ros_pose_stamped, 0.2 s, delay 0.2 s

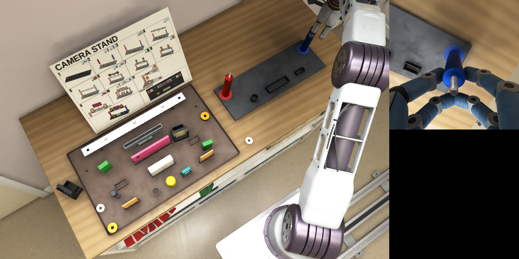R 788 -509 132, 1 0 -100, 46 -89 0, 20, tips 18 -18 146, 18 18 147, -18 5 141, -18 -5 142. Camera 418 272 1097, 29 -19 -94, -54 -84 0
pose: {position: {x: 0.7877, y: -0.5093, z: 0.1318}, orientation: {x: 0.972, y: 0.236, z: 0.003, w: 0.001}}
gripper: {position: 0.0199}
thumb: {thumb_x: 0.0179, thumb_y: -0.0177, thumb_z: 0.1465}
index: {index_x: 0.0184, index_y: 0.0183, index_z: 0.1465}
middle: {middle_x: -0.0184, middle_y: 0.0050, middle_z: 0.1414}
ring: {ring_x: -0.0184, ring_y: -0.0049, ring_z: 0.1417}

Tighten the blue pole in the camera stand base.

pose: {position: {x: 0.7862, y: -0.4996, z: 0.1326}, orientation: {x: 0.999, y: -0.052, z: 0.003, w: 0.001}}
gripper: {position: 0.0052}
thumb: {thumb_x: 0.0189, thumb_y: 0.0093, thumb_z: 0.1335}
index: {index_x: 0.0184, index_y: -0.0178, index_z: 0.1275}
middle: {middle_x: -0.0184, middle_y: -0.0160, middle_z: 0.1293}
ring: {ring_x: -0.0184, ring_y: 0.0161, ring_z: 0.1297}
